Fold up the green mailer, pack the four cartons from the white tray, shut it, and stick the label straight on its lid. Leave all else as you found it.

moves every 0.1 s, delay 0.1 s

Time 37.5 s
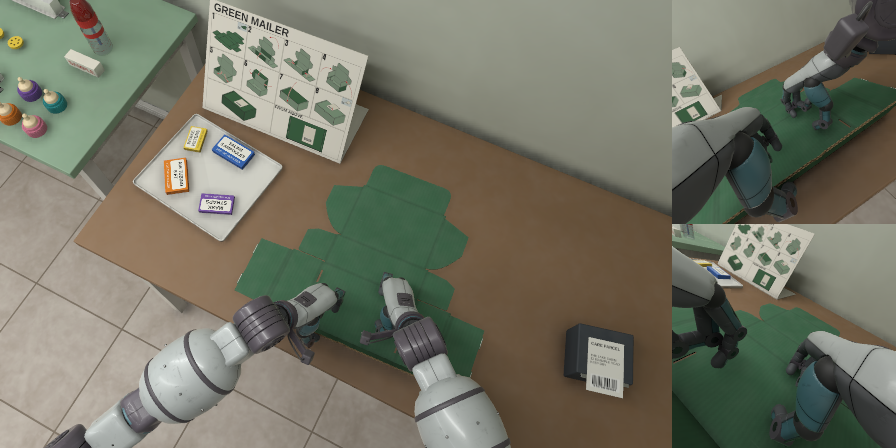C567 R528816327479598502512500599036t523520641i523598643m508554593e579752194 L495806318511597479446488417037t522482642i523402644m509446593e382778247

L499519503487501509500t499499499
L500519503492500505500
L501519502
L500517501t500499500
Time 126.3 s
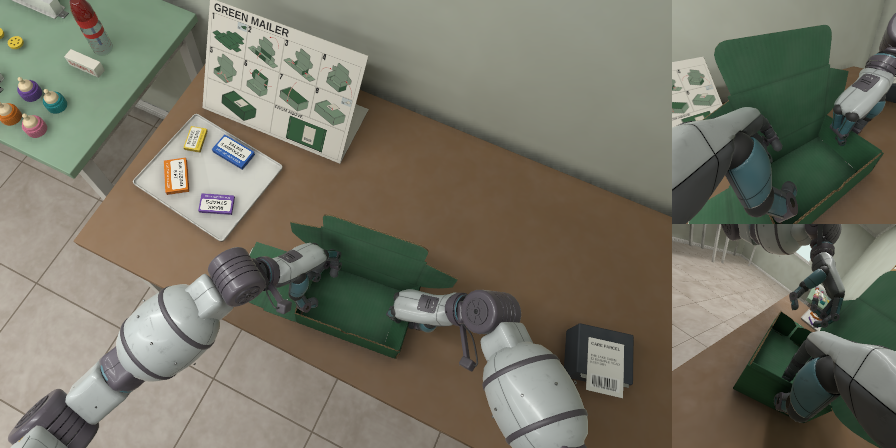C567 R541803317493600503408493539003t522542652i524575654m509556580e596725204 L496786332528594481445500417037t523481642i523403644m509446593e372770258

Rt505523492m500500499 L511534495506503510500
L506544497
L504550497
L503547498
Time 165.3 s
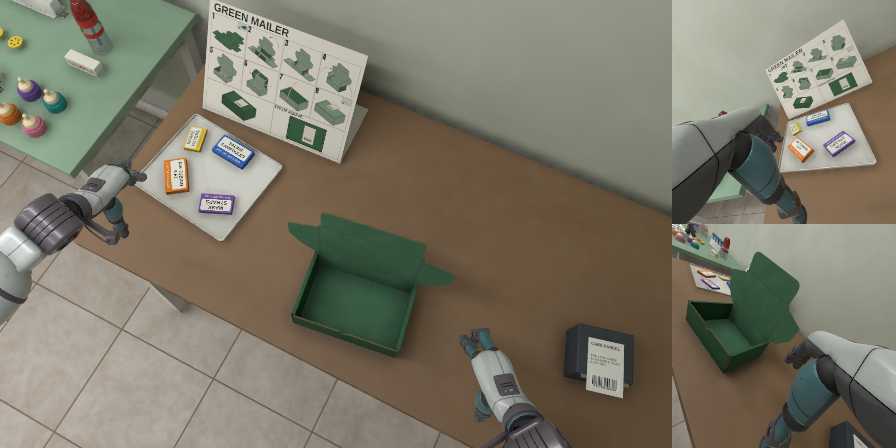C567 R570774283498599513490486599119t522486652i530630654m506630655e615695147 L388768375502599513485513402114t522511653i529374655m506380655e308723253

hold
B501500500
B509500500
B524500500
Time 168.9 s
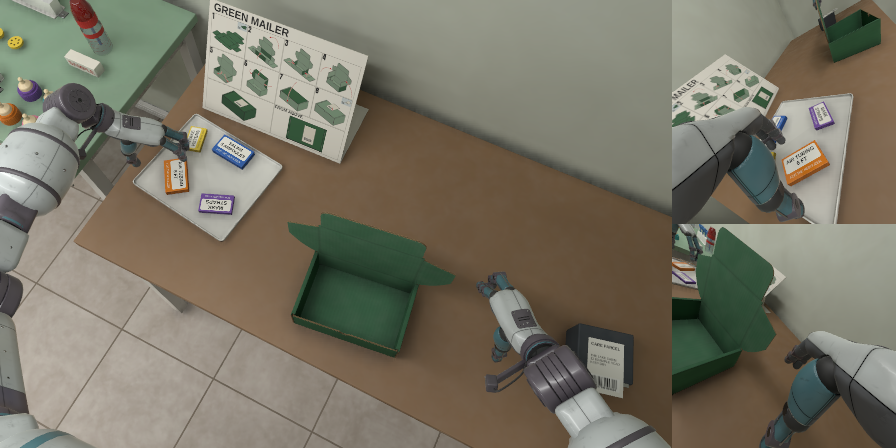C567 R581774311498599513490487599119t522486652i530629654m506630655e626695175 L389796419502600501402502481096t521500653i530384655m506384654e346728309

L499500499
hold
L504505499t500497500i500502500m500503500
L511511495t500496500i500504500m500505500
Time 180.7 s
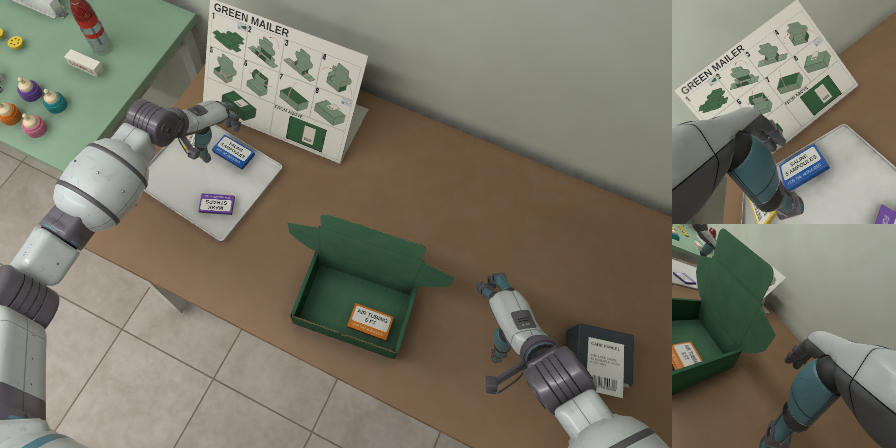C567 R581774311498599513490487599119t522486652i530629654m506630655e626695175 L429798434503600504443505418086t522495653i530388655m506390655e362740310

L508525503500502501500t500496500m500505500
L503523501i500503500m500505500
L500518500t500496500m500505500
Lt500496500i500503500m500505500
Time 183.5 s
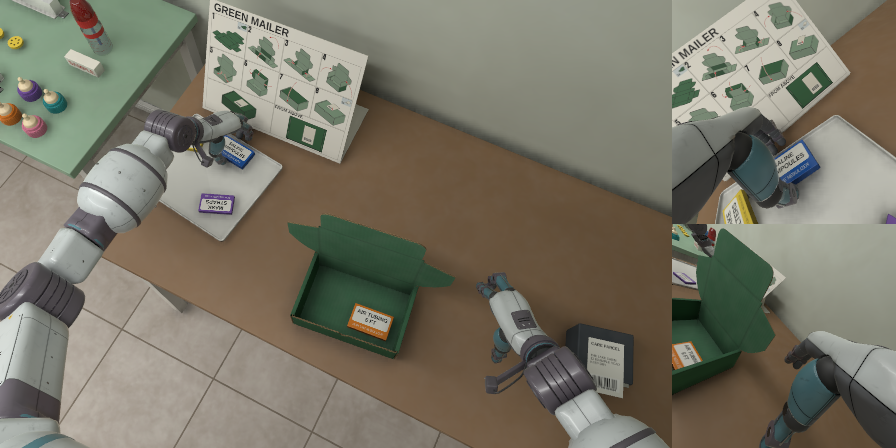C567 R581774311498599513490487599119t522486652i530629654m506630655e626695175 L432809435502600503440504420069t521481654i530386655m506397655e367742311

Li500497500
hold
Lt500502500
Lt500497500i500502500m500502500
Lt500496499i500503500
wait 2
Lt500497500i500501500m500503500
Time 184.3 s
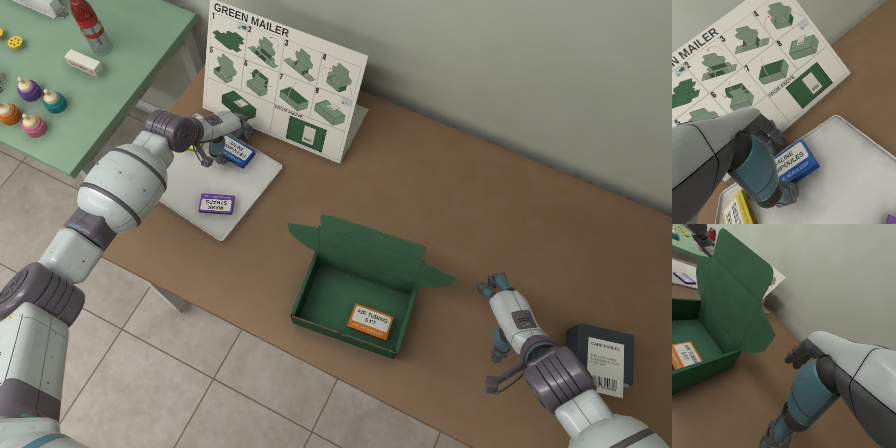C567 R581774311498599513490487599119t522486652i530629654m506630655e626695175 L432809435502600503440504420066t521478653i530386655m506398655e367743311

hold
Li500502500
Lt500498500
Lt500498500i500502500m500503500
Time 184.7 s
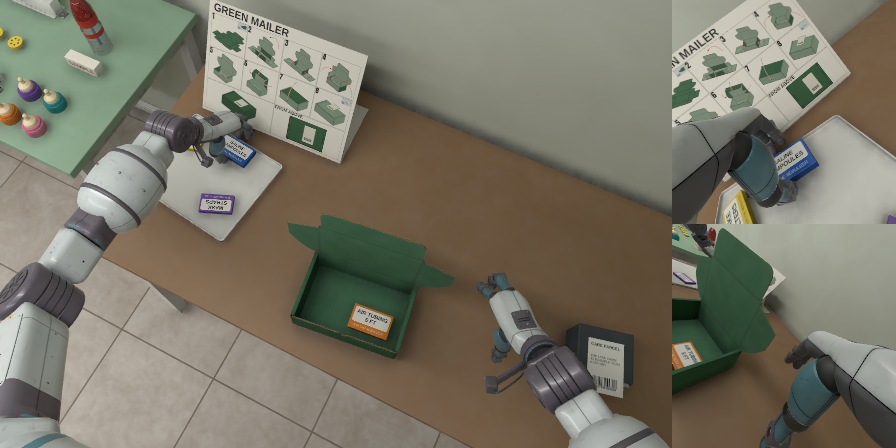C567 R581774311498599513490487599119t522486652i530629654m506630655e626695175 L432809435502600504440504420063t521477653i530388655m506399655e367743311

Lt500497500
Lm500503499
Li500501500m500504499
Lt500498500
Li500501500
Lt500497500i500502500m500504500
Lt500496499
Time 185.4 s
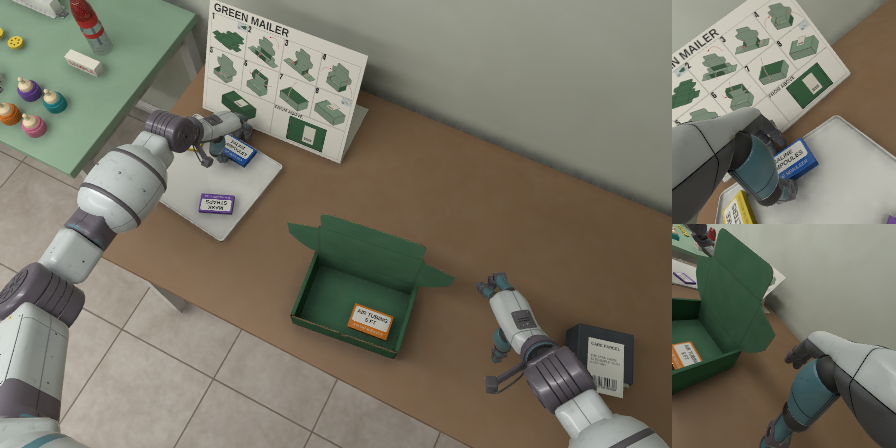C567 R581774311498599513490487599119t522486652i530629654m506630655e626695175 L432809435502600504440504420060t521475653i530389655m506400654e367743311

Lt500495499i500503500m500505500
Lt500494499i500503500m500506499
Lt500497500i500502500m500504500
L498501499501500499500t500499500i500499500m500501500
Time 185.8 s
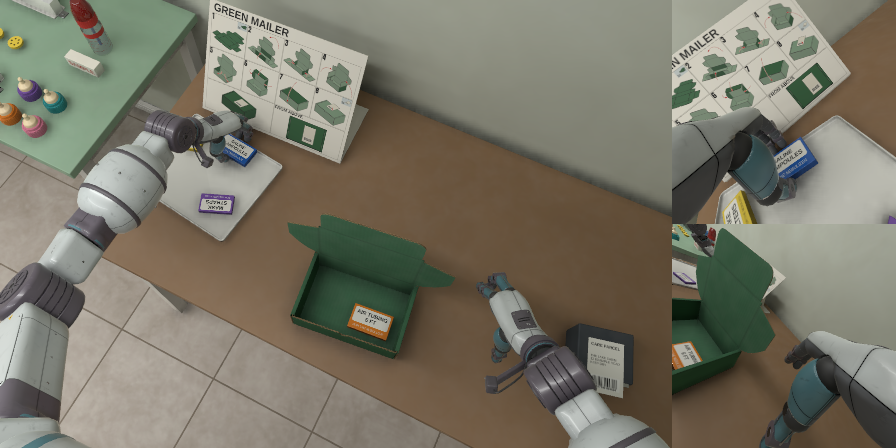C567 R581774311498599513490487599119t522486652i530629654m506630655e626695175 L432809435502600504440505420055t522472653i530393655m506400654e367743310

L498500498502500498500t500501500i500497500m500499500
L497499497503500497500t500501500
L497498497504500497500t500502500i500497500m500499500
L497498497t500502500
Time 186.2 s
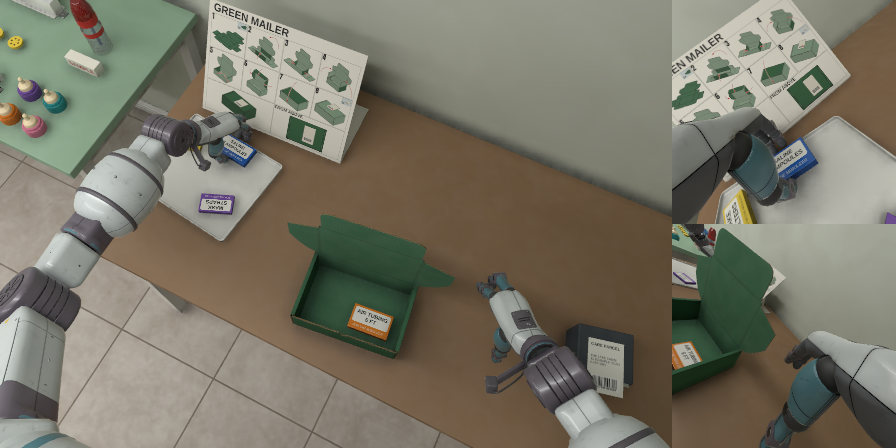C567 R581774311498599513490487599119t522486652i530629654m506630655e626695175 L431809434506600508440510420059t522473653i530390655m506399655e364744308

L498499497501500499500t500504500i500496500m500497500
L496500494t500510501i500493500m500494500
L493501491t500516501i500492500m500493500
L492500490t500515500
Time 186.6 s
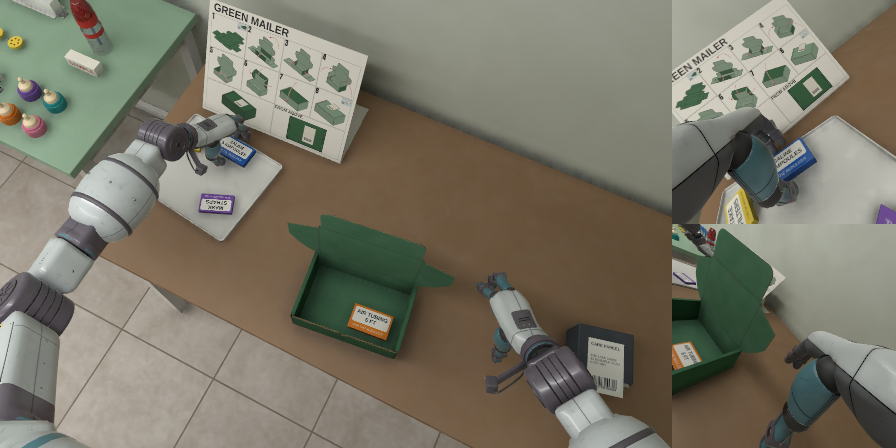C567 R581774311498599513490487599119t522486652i530629654m506630655e626695175 L430809432506599509440511420074t522482654i530382655m506393655e361744305

L492500490t500512500i500499500m500497500
L492501490t500505500m500499500
L493501491t500502500i500502500
L495501494i500502500
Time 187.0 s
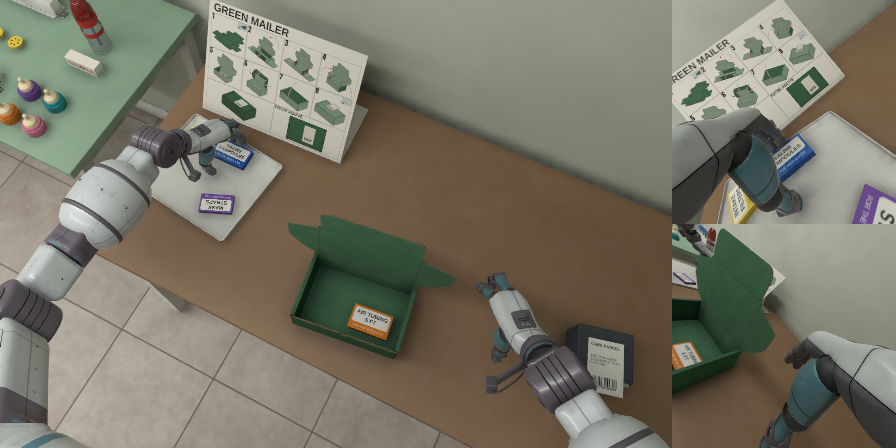C567 R581774311498599513490486599119t522486652i530629654m506630655e626695175 L427808429506599509441511420087t521493654i530381655m506390655e358744303

Li500503500
hold
Li500503500
hold
hold
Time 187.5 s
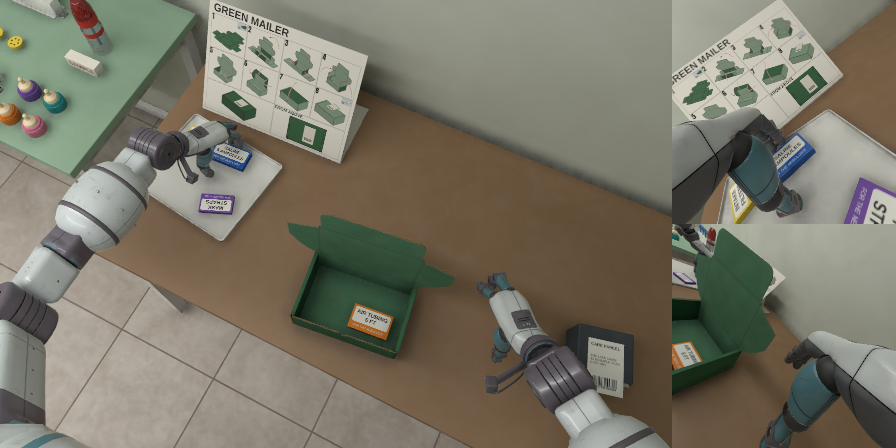C567 R581774311498599513490487599119t522486652i530629654m506630655e626695175 L426809428506599509441511420085t521493653i530386655m506390655e356744302

L500501500499500500500i500498500m500501500
L500502500498500501500t500497500i500501500m500505500
L500503500498500502500t500496500i500497500
L501503500497500503500m500499500
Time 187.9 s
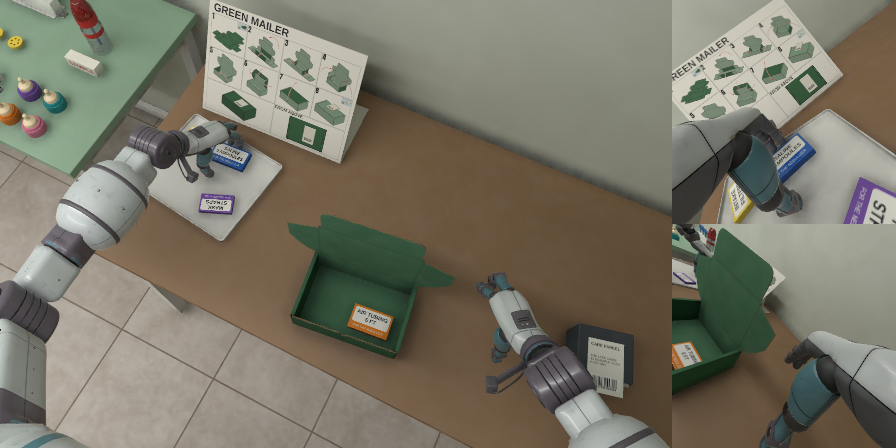C567 R581774311498599513490487599119t522486652i530629654m506630655e626695175 L426809428505600507440509420082t521492653i530385655m506394655e357744303

L501503500497500502500t500496500m500497500
L501503501498500502500t500496500i500498499
L500503501499500501500i500497499
L500502501
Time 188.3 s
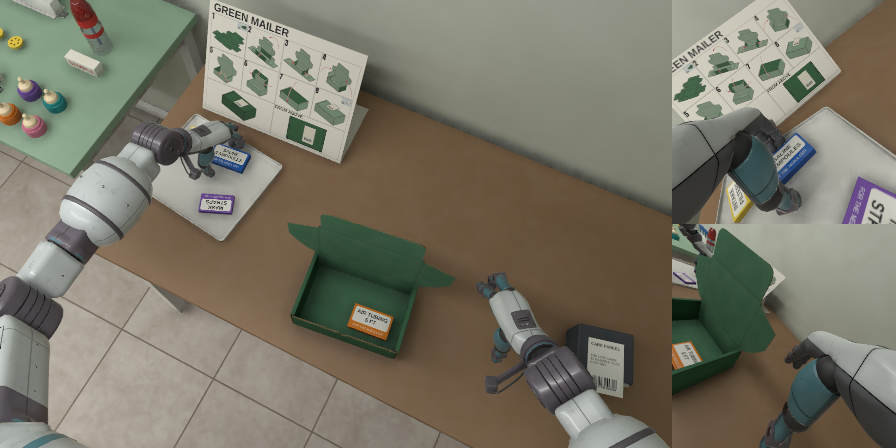C567 R581774311498599513490487599119t522486652i530629654m506630655e626695175 L427809428502600503440504420083t521489653i530381655m506391655e358743305

Lt500496500i500499500
hold
hold
Lt500496500
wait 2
Lt500497500
Lt500497500
hold
Lt500497500
Lt500497500
hold
Lt500501500i500501500m500501500
Lt500497500i500504501m500502500
Lt501492500i500507501m500504500
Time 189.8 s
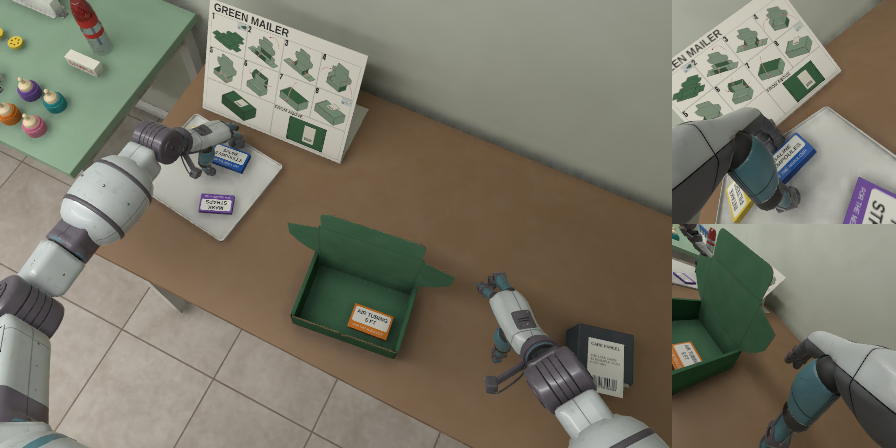C567 R581774311498599513490487599119t522486652i530629654m506630655e626695175 L427810428502600503440504420080t521486653i530381655m506391655e359743305

Lt501488499i500509501m500504499
Lt501488499m500504499
Lt500490499i500506500m500505500
Lt500493499i500506500m500505500
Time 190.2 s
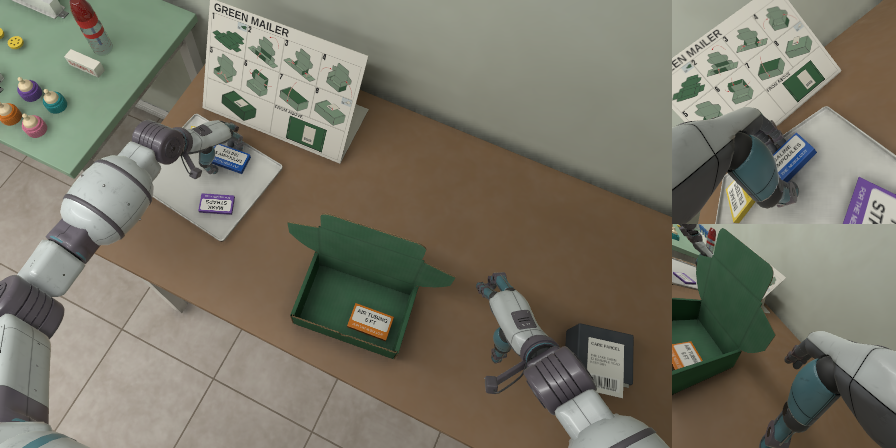C567 R581774311498599513490487599119t522486652i530629654m506630655e626695175 L427810428502600503440504420062t522476653i530390656m506396654e359743305

Lt500494499i500506499m500505500
Lt500494499i500506499m500505499
Lt500493499m500505499
Lt500492499i500505500m500505500
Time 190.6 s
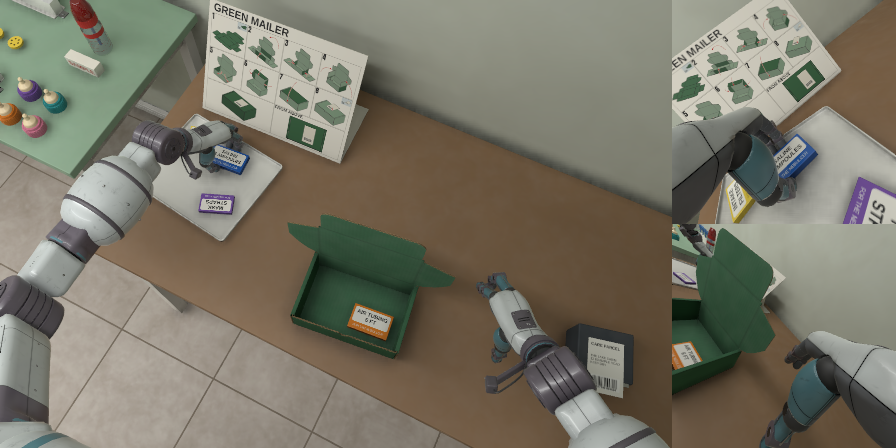C567 R581774311498599513490487599119t522486652i530629654m506630655e626695175 L427810428502600503440504420054t522472652i530395655m506401654e359743305

Lt500491499i500506500m500505500
L499493500t500490499m500505500
L500481500m500506500
L501466497t501489498
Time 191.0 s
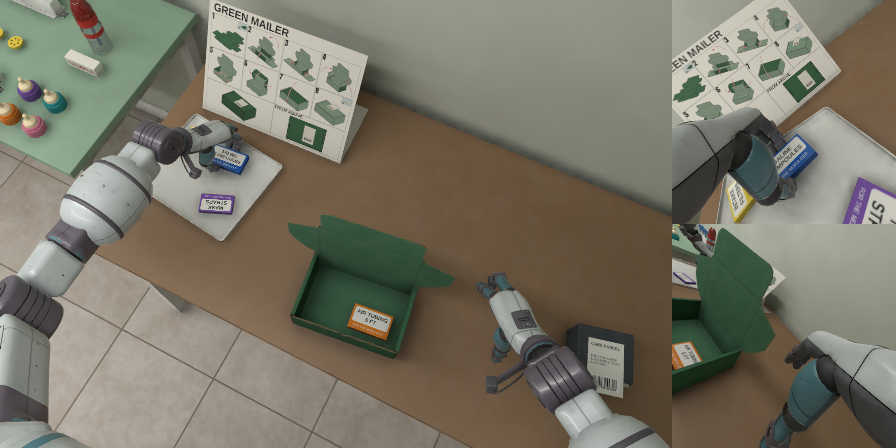C567 R581774311498599513490487599119t522486652i530629654m506630655e626695175 L426808428502600503440504420053t522472653i530396655m506402654e358743304

L504457490i500506500
L508461474499498500500
L513474455499496500500e470495481
L517486442499495500500
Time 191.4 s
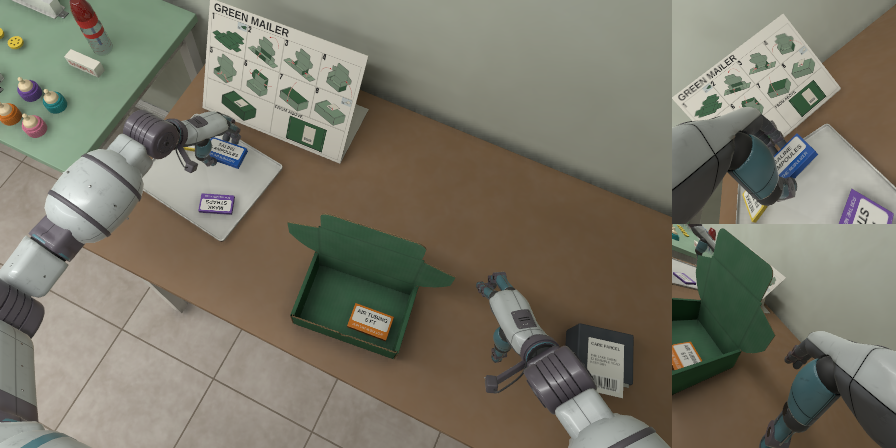C567 R581774311498599513490487599119t522486652i530629654m506630655e626694175 L429792418502600504443504418053t522472653i530396655m505402655e348739301

L518489438499495500500
L519489439499496499500
L518489439499496499500
L518489439499495500500
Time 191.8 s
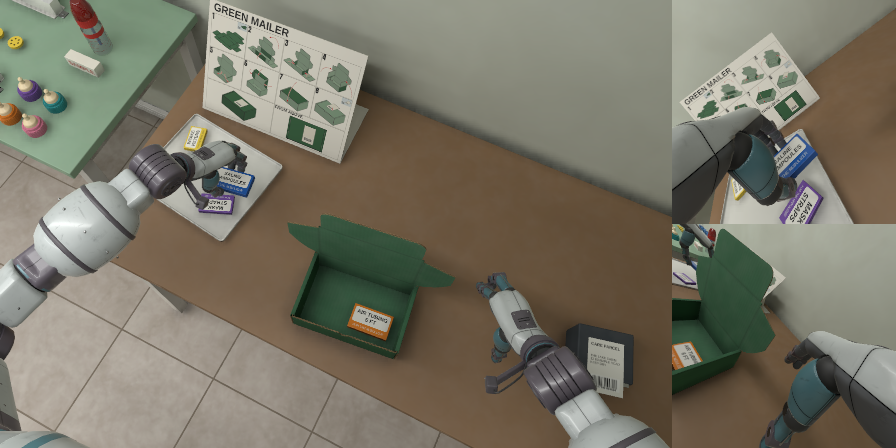C567 R581774311498599513490486599119t522486652i530629654m506630655e626694175 L437788394503600505448505415053t522472653i530396655m505402655e338740290

L518489439499495500500
L519489439499495500500
L518490439498495500500
L521490440498495501500
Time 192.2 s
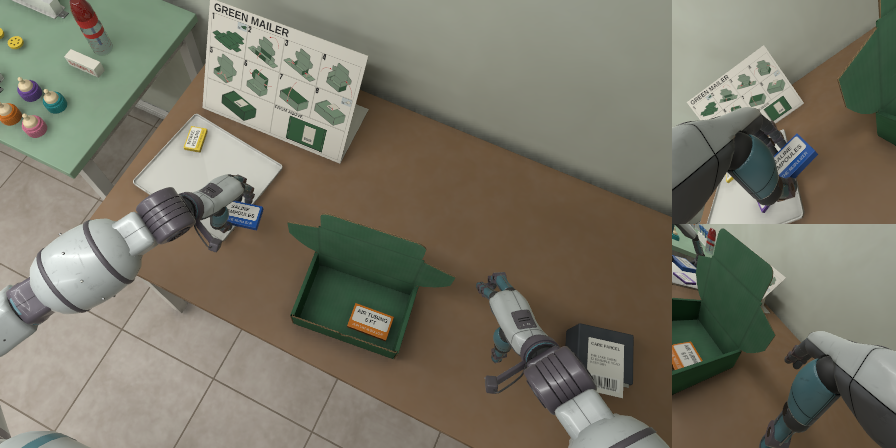C567 R581774311498599513490486599119t522486652i530629654m506630655e626694175 L444783370503600505455505411053t522472653i530396655m505402655e334743281

L524491442499495501500
L530493444499494501500
L535496447499493500500
L541498452499493500500e539534495
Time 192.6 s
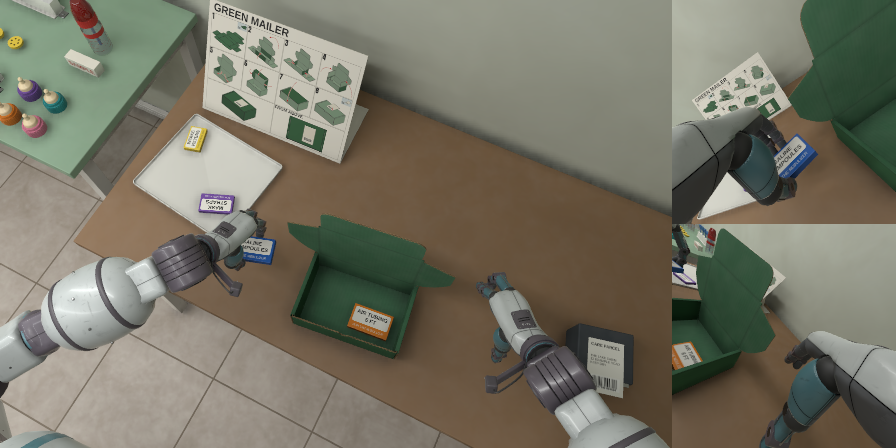C567 R581774311498599513490487599119t522486652i530629654m506630655e626695175 L455780348502600505463505407053t522472653i530396655m505402655e340752275

L546499457499494501500e547535499
L552500466499496501500e557535504
L558500474e563533507
L562502479i499507500m500507498e566529509
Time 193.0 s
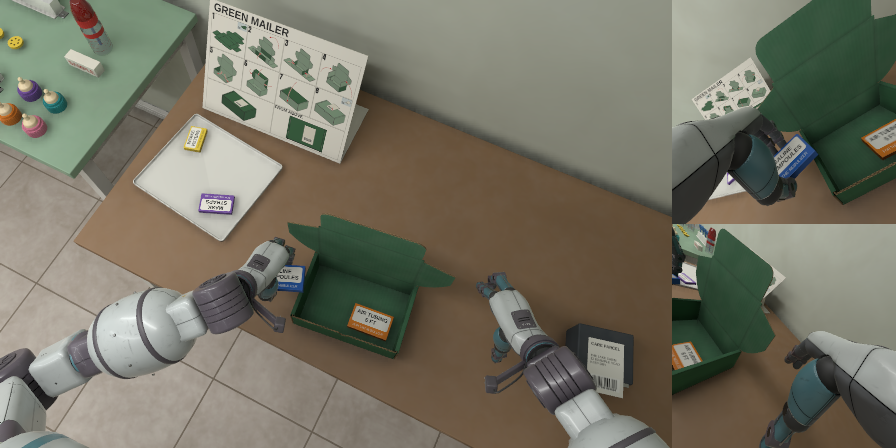C567 R581774311498599513490487599119t522486652i530629654m506630655e626695175 L475780334502600504469505405053t522472653i530396655m505402655e360766276

L563501481e566523508
L562502481e565519506
L561501481e563515503
L560502481e562513502
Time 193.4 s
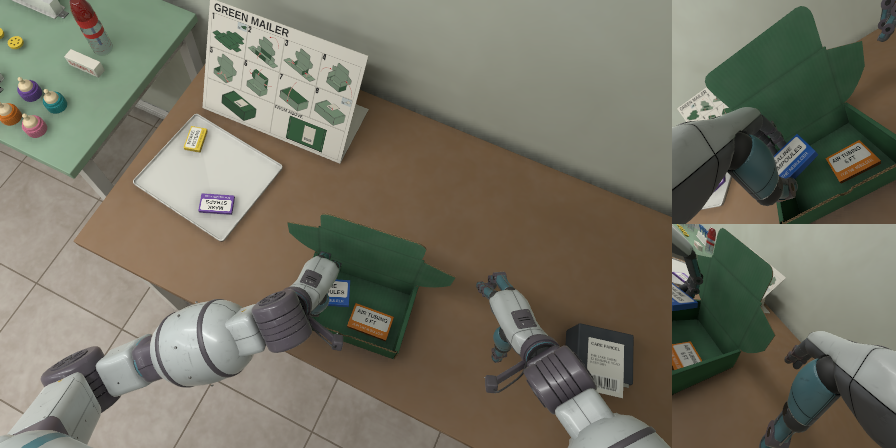C567 R581774311498599513490487599119t522486652i530629654m506630655e626695175 L500781327501600504469504405052t522472653i529396655m505403654e386774279

L560502482e560509500
L549514488e544507497
L533527498e522504494
L515542502e501505489
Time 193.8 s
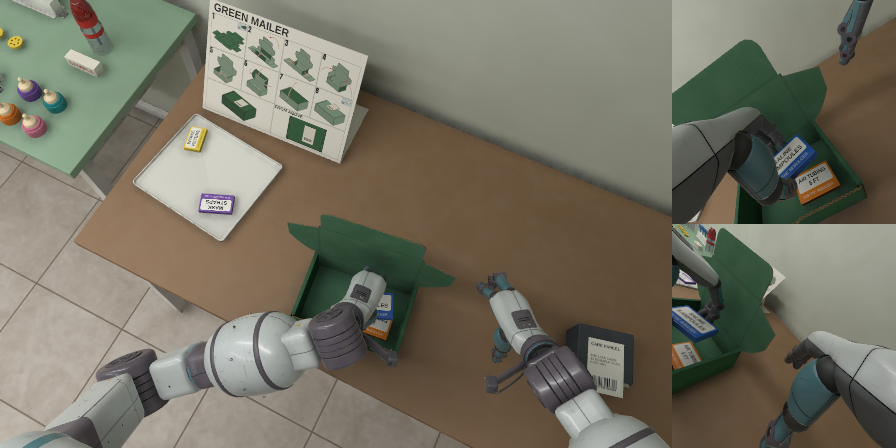C567 R581774311498599513490487599119t522486652i530629654m506630655e626695175 L519784322501600505469505405052t522472653i529396655m505403654e403777279

L504548501e490506486
L498542499500500499500e487505486
L497531498e489504490
L498518499e492502494
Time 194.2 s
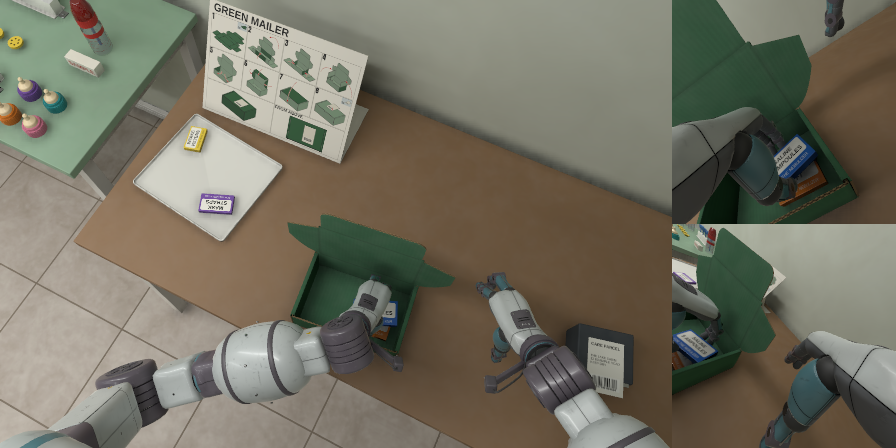C567 R581774311499599513490486599119t522486652i530629654m506630655e626694175 L521802323501600504469504405052t522472653i529396655m505403654e402779274

hold
hold
hold
hold
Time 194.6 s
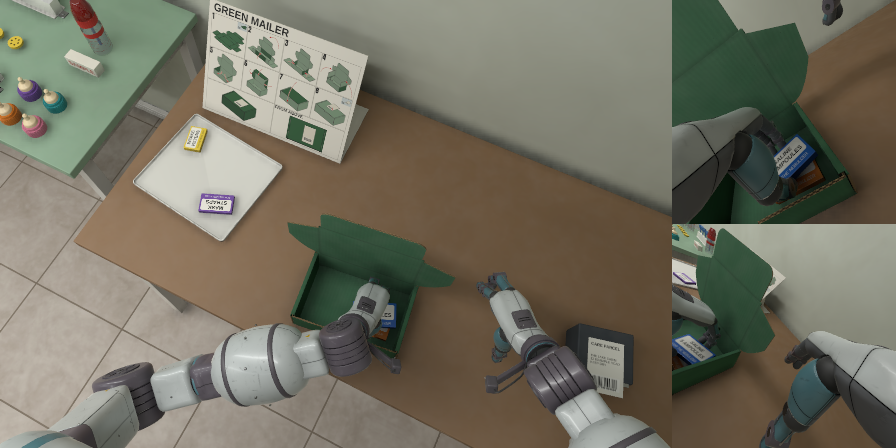C567 R581774311498599513490487599119t522486652i530629654m506630655e626695175 L521804322501600504469504405052t522472653i529396655m505403654e401779273

L500501500
L501503500
L500505500
L500506500
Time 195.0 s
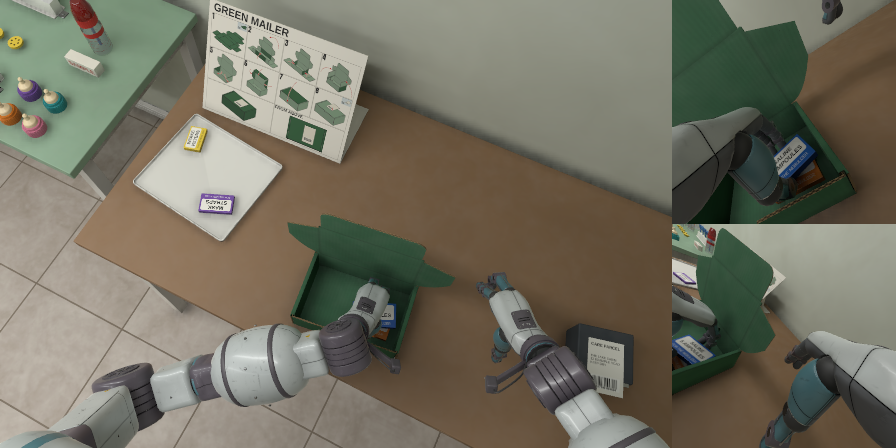C567 R581774311498599513490487599119t522486652i530629654m506630655e626695175 L521805322501600504469504405052t522472653i529396655m505403654e401780273

L500506500t500488498i501506500m501505499
L500506500
L500505500
L500500500
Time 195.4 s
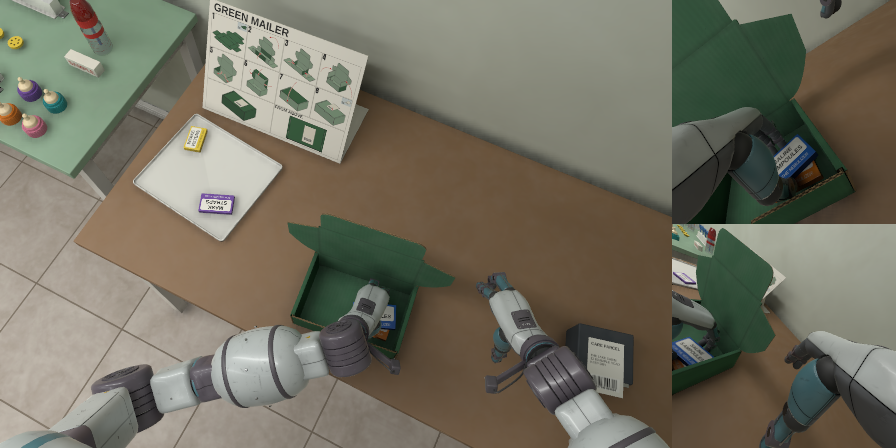C567 R581774311498599513490487599119t522486652i530629654m506630655e626695175 L521807323501600504469505405052t522472653i530396655m506403654e401780272

hold
hold
hold
hold
hold
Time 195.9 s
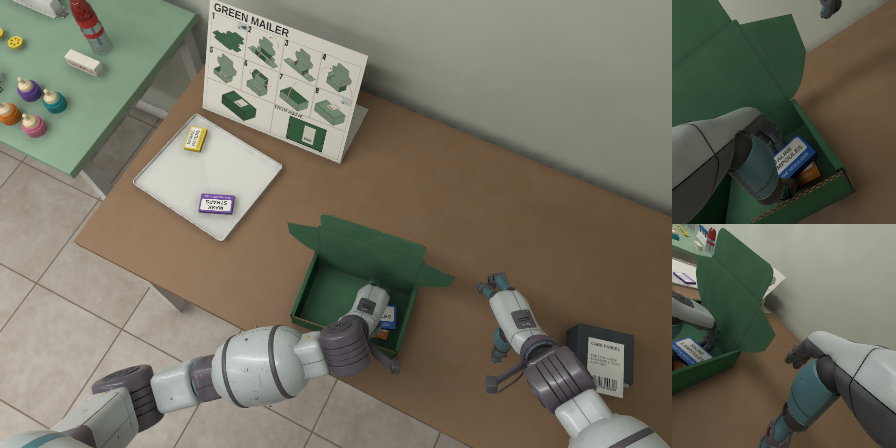C567 R581774311498599513490487599119t522486652i530629654m506630655e626695175 L521807322501600504469504405052t522472653i530396655m506402654e401780272

L499500500t500490498i499505500
L499499500t500496500i500502500m500502500
Lt500501500i501500500m500499500
L499496500i500499500
L499481499i500499500m500499500
L500462499t500500499i500499500m500499500
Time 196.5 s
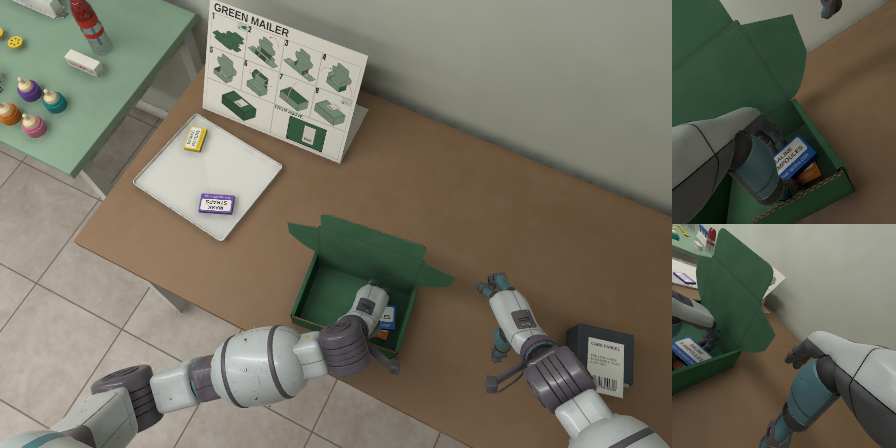C567 R581774311498599513490487599119t522486652i530629654m506630655e626695175 L520806322501600504469504405056t521474653i531395655m506401654e400780272

L501450499t500502500i500497500m500498500e512495514
L496450499t500508500i500494500m500494500e510493516
L475462502t500516501i500491500m500491500e487494511
L452477505t500515501i499492500e461494504
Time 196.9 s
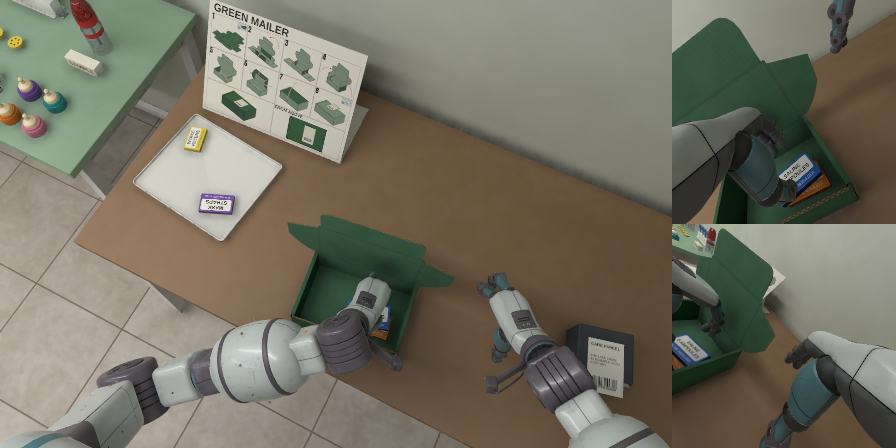C567 R581774311498599513490487599119t522486652i530629654m506630655e626694175 L520787322502600505469505405065t521479653i531391655m506397655e402778277

L436487508e443492500
L434489511t500505500i500500499m500499500e439489499
L437493517500498500500e440485498
L439499522499497501500i500502500e441483497
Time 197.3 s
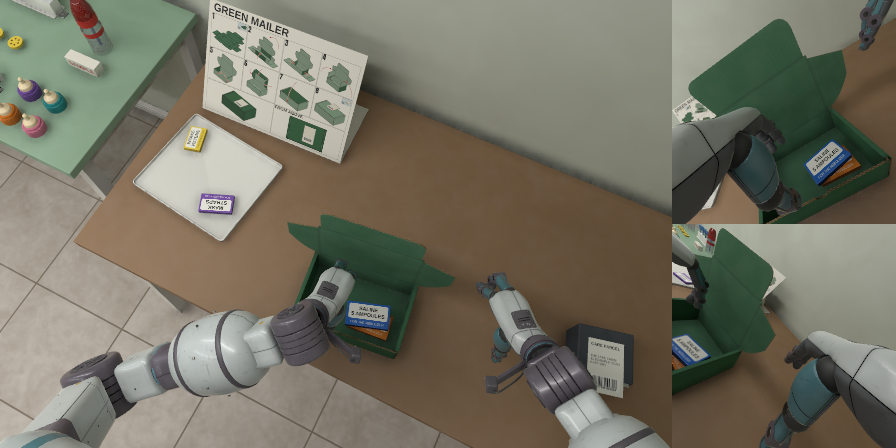C567 R581774311498599513490486599119t522486652i530629654m506630655e626695175 L495781325502600504469505405083t521492654i530386655m506391654e378774276

L440500527499497501500i500502500e442479497
L440500528499497501500i500503500e442476496
L440500527500496500500i500503500e443473494
L441500528500496500500i500503500
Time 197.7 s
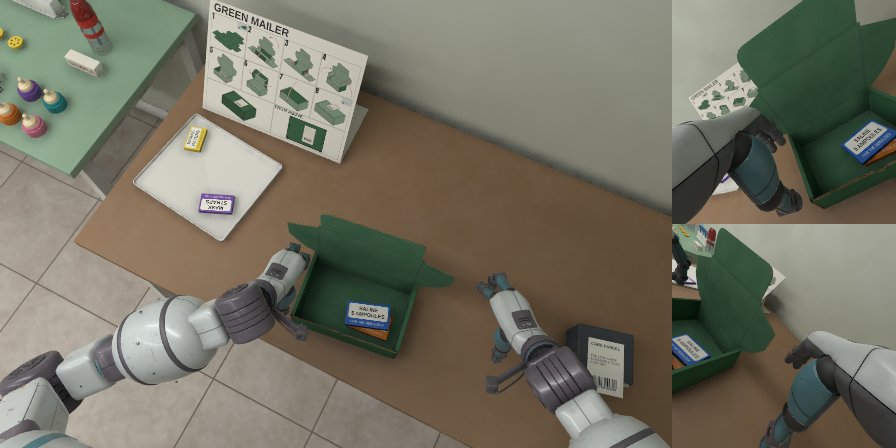C567 R581774311498599513490486599119t522486652i530629654m506630655e626694175 L472781335501600504473504404082t521492654i530389654m506391654e355764274

L450502538500496500500i500503500
L461503549500495501500
L468506556500495501500
L468509556500495500500
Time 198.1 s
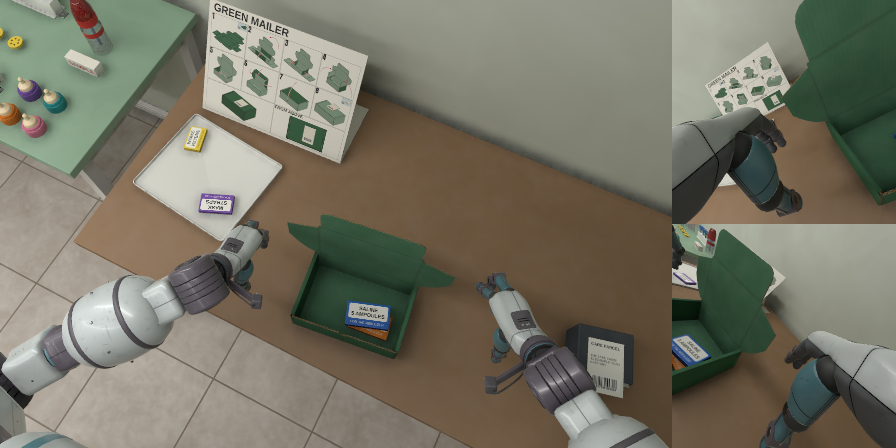C567 R581774311498599513490486599119t522486652i530629654m506630655e626695175 L452782351501600503479503402081t521492654i530392654m506391654e343756275

L464513553500495500500e486484507
L460516549500495500500
L459518547501495500500
L459520547501495500500
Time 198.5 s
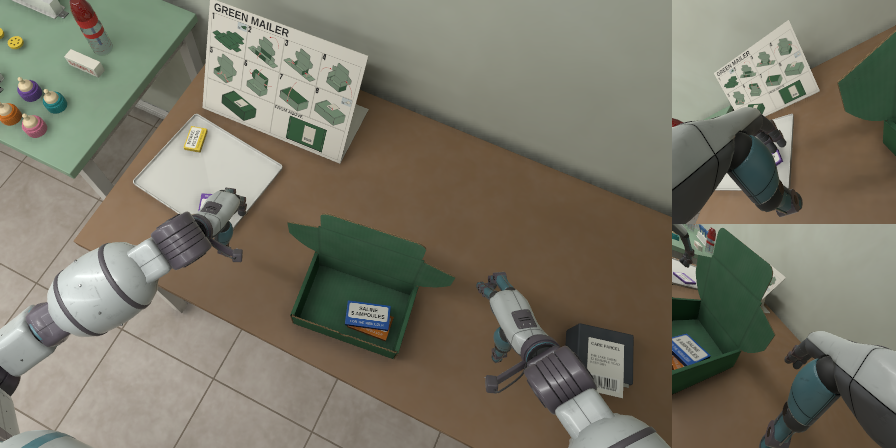C567 R581774311498599513490486599119t522486652i530629654m506630655e626694175 L437787371501600502485502401081t521492654i530392654m506391655e338750277

L459521547501495500500
L462519545500495500500
L475513529
hold
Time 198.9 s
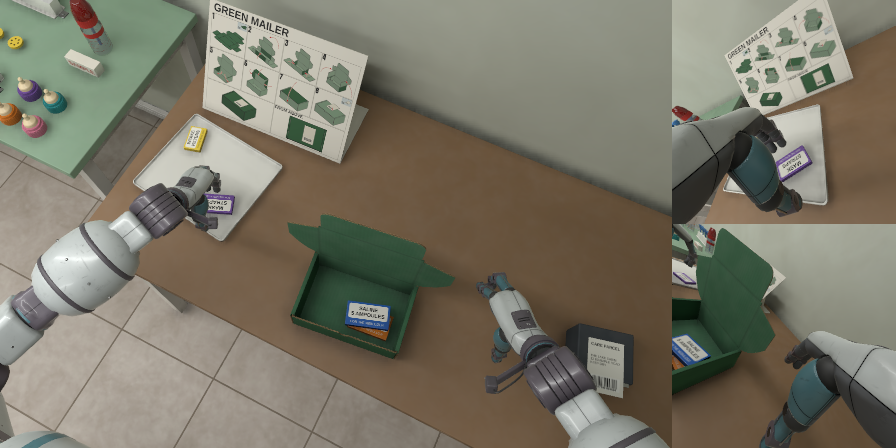C567 R581774311498599513490487599119t522486652i530629654m506630655e626695175 L422794389501600501492501400081t521492654i530392654m506391655e337747279

hold
hold
hold
hold
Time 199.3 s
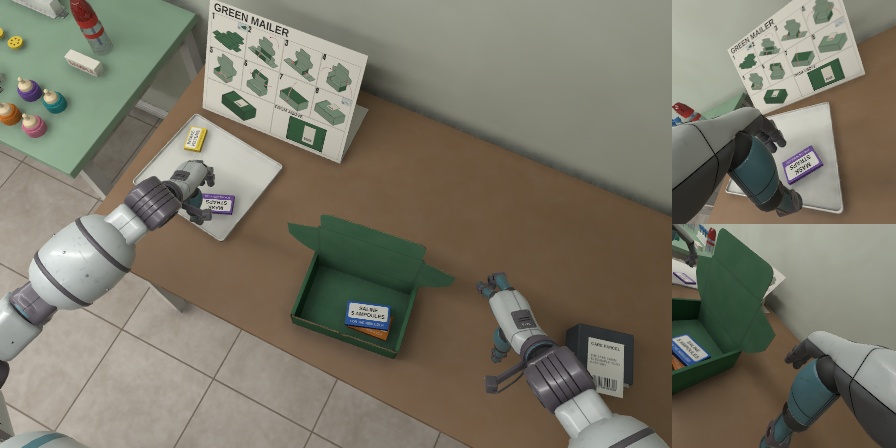C567 R581774311498599513490487599119t522486652i530629654m506630655e626695175 L421795390501600502492502400081t521492654i530392654m506391655e337748279

hold
L501500501
hold
hold
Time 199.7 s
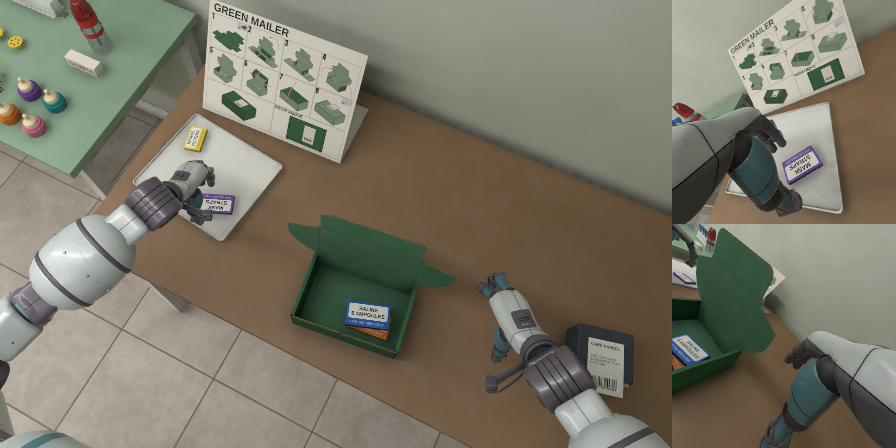C567 R581774311498599513490487599119t522486652i530629654m506630655e626695175 L421795390501600502492502400081t521492654i530392654m506391655e337748279

hold
L506511508501499500500i500502500m500502500
L511522515t500496500i500505500m500505500
L512529515i500505500
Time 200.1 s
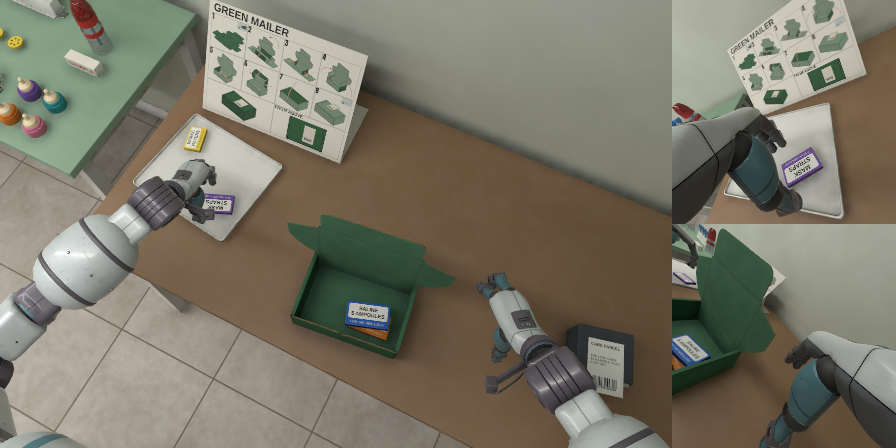C567 R581774311498599513490487599119t522486652i530629654m506630655e626694175 L422797392501600503493503400080t521492654i530393654m506392655e338748279

L508526512i500505500m500505500e514509504
L503525505t500497500i500505500m500505500e508507500
L501522501t500497500i500505500m500505500e506506498
L500514499t500496500i500505500m500505500
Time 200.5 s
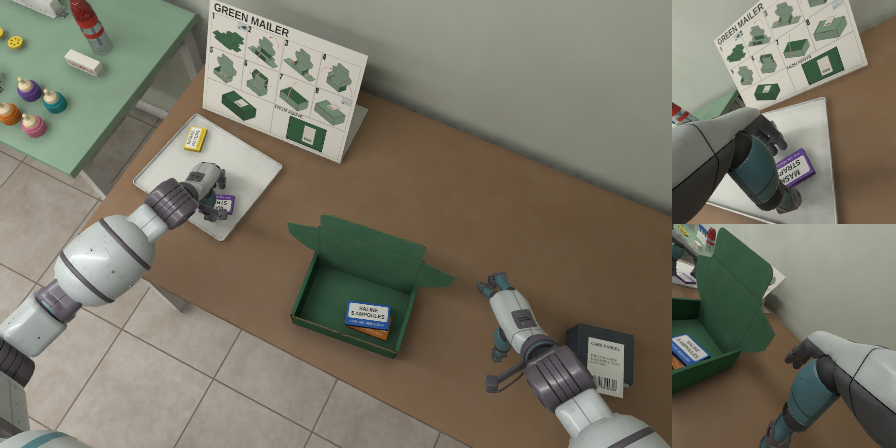C567 R581774311498599513490487599119t522486652i530629654m506630655e626695175 L425808396500600502493502400068t522488654i530399654m506399655e345753281

Lt500496500i500505500m500505500
Lt500496500i500505500m500505500
Lt500496500i500505500m500505500
Lt500495500i500505500m500505500
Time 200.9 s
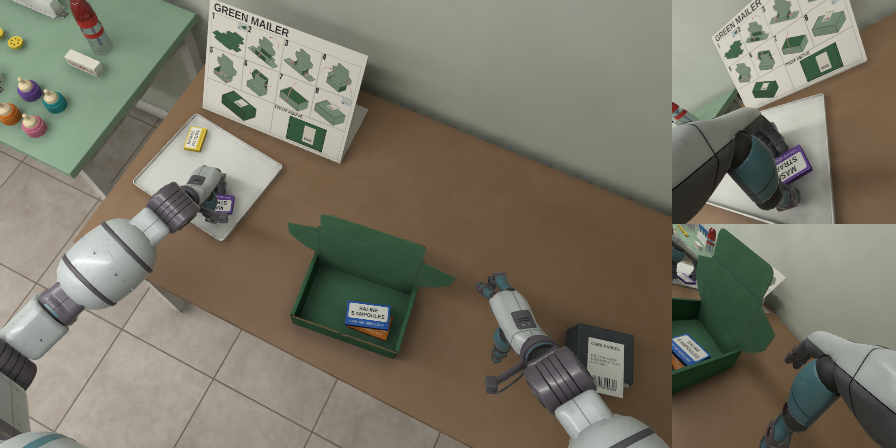C567 R581774311498599513490487599119t522486652i530629654m506630655e626695175 L425810396500600503493503400058t521485654i530406655m506406655e346754281

Li500505500m500505500
Lt500495500i500505500m500505500
Lt500495500i500505500m500505500
Lt500494500i500505500m500505500
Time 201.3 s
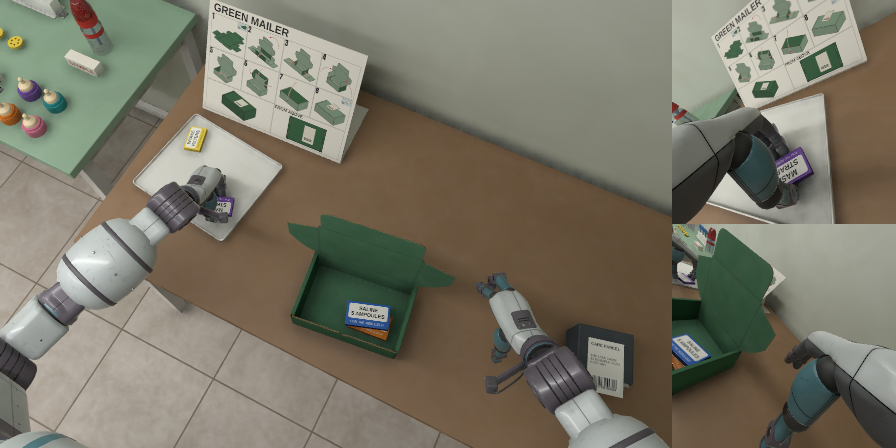C567 R581774311498599513490487599119t522486652i530629654m506630655e626695175 L425810396501600502493502400050t521482654i530412655m506412655e346754281

Lt500499500i500505500m500505500
Lt500495499i500501499m500501499
Lt501490499i500503499m500501499
Lt501484498i500506499m500502499
Li500507499m500504499
Lt501485498i500509498m500506499
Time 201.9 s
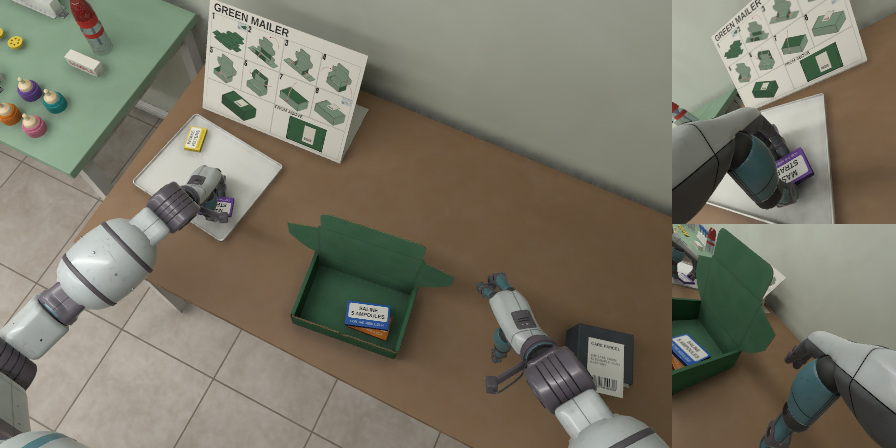C567 R581774311498599513490487599119t522486652i530629654m506630655e626695175 L425810396501600502493503400045t521479653i530414655m506413655e346754281

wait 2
L500490500
L500477500
L502461497
L506455490500501501500
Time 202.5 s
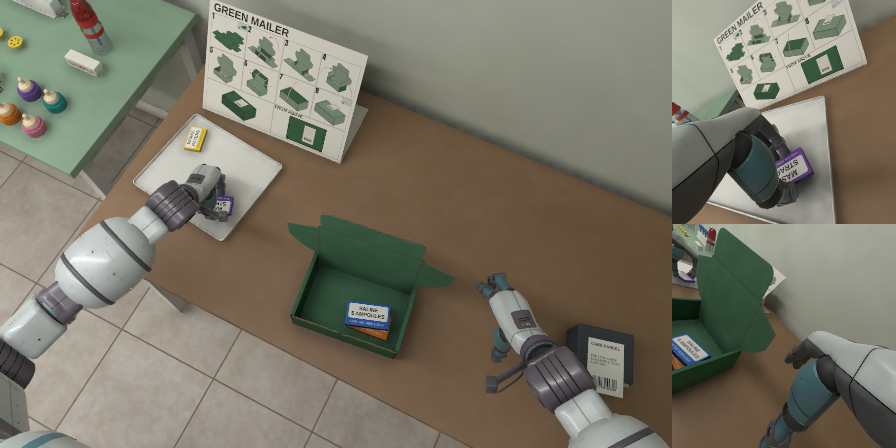C567 R581774311498599513490487599119t522486652i530629654m506630655e626694175 L425804396501600503493503400045t522479653i530414654m506414655e344752282

L516461473500503501500
L524473458499505500500
L529483449499506500500e491500490
L530483448499506500500
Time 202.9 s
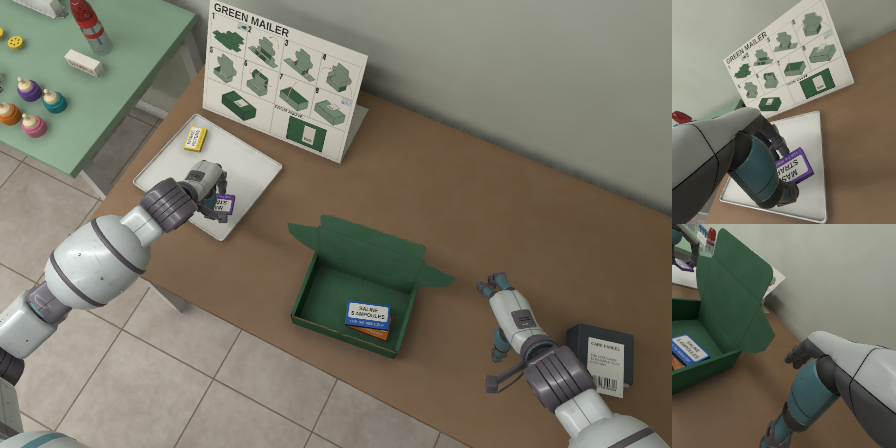C567 R581774311498599513490487599119t522486652i530629654m506630655e626695175 L432791384500600503489503401045t522479653i530414654m506414655e340750280

L530483448499506500500
L530483448499506500500
L531485448499506500500
L533487449499507500500
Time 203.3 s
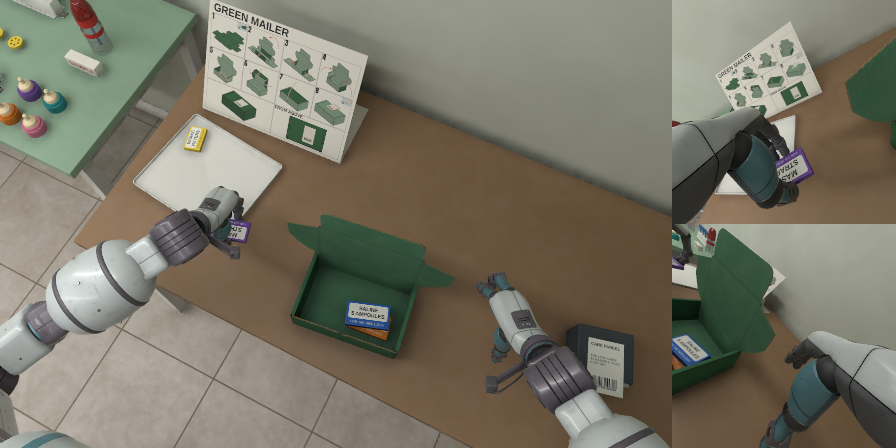C567 R581774311498599513490487599119t522486652i530629654m506630655e626695175 L444784364500600504481504402045t522479653i530414654m506414655e340752276

L536491450499507500500
L538495451499506500500e519515499
L541498454499505500500
L543498459499505500500
